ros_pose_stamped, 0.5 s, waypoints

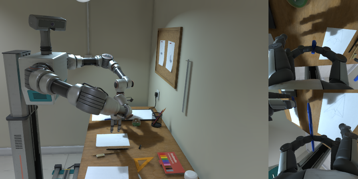R 454 -57 151, -14 67 -73, 16 -72 -68, 0, tips 0 -12 129, 23 77 145, 0 6 131, -23 77 145. L 512 107 104, 3 -14 -99, 6 -99 14, 5, tips 0 13 129, 23 -78 145, 0 -9 131, -23 -78 145. Base. Camera 425 -1299 697, 12 96 -26, 99 -12 4
right_pose: {position: {x: 0.4538, y: -0.0569, z: 0.1505}, orientation: {x: -0.925, y: -0.101, z: 0.035, w: 0.364}}
right_gripper: {position: 0.0004}
right_thumb: {thumb_x: 0.0000, thumb_y: -0.0125, thumb_z: 0.1295}
right_index: {index_x: 0.0230, index_y: 0.0773, index_z: 0.1451}
right_middle: {middle_x: 0.0000, middle_y: 0.0056, middle_z: 0.1314}
right_ring: {ring_x: -0.0230, ring_y: 0.0769, ring_z: 0.1453}
left_pose: {position: {x: 0.5124, y: 0.1065, z: 0.1038}, orientation: {x: 0.997, y: 0.031, z: 0.014, w: 0.070}}
left_gripper: {position: 0.0048}
left_thumb: {thumb_x: 0.0000, thumb_y: 0.0132, thumb_z: 0.1292}
left_index: {index_x: 0.0230, index_y: -0.0778, index_z: 0.1448}
left_middle: {middle_x: 0.0000, middle_y: -0.0093, middle_z: 0.1309}
left_ring: {ring_x: -0.0230, ring_y: -0.0783, ring_z: 0.1448}
base: {forward: 0.0000, left: 0.0000, turn_left: 0.000}

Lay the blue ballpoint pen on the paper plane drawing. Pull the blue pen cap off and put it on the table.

right_pose: {position: {x: 0.4541, y: -0.0696, z: 0.1445}, orientation: {x: -0.932, y: -0.101, z: 0.034, w: 0.348}}
right_gripper: {position: 0.0005}
right_thumb: {thumb_x: 0.0000, thumb_y: -0.0083, thumb_z: 0.1275}
right_index: {index_x: 0.0230, index_y: 0.0768, index_z: 0.1455}
right_middle: {middle_x: 0.0000, middle_y: -0.0024, middle_z: 0.1254}
right_ring: {ring_x: -0.0230, ring_y: 0.0778, ring_z: 0.1454}
left_pose: {position: {x: 0.4817, y: 0.1465, z: 0.0429}, orientation: {x: 0.996, y: 0.003, z: -0.002, w: -0.084}}
left_gripper: {position: 0.0000}
left_thumb: {thumb_x: 0.0000, thumb_y: 0.0075, thumb_z: 0.1248}
left_index: {index_x: 0.0230, index_y: -0.0779, index_z: 0.1447}
left_middle: {middle_x: 0.0000, middle_y: -0.0042, middle_z: 0.1287}
left_ring: {ring_x: -0.0230, ring_y: -0.0780, ring_z: 0.1450}
base: {forward: 0.0000, left: -0.0002, turn_left: 0.000}
